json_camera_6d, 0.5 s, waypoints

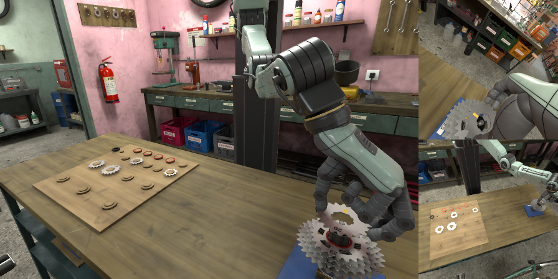R 240 129 390, -5 90 43, 77 31 -56, 65, tips 20 14 149, 30 97 150, 8 98 150, -14 52 67. Base. Camera 450, -5 -93 -37
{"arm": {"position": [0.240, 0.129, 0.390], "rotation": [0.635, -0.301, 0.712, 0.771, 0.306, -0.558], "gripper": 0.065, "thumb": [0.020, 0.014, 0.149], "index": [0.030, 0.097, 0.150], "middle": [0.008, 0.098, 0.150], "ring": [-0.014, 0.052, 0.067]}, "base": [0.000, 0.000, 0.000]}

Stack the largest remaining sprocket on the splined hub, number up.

{"arm": {"position": [0.242, 0.139, 0.393], "rotation": [0.634, -0.289, 0.717, 0.769, 0.335, -0.545], "gripper": 0.050, "thumb": [0.021, 0.028, 0.148], "index": [0.030, 0.091, 0.149], "middle": [0.008, 0.091, 0.149], "ring": [-0.014, 0.052, 0.068]}, "base": [0.000, 0.000, 0.000]}
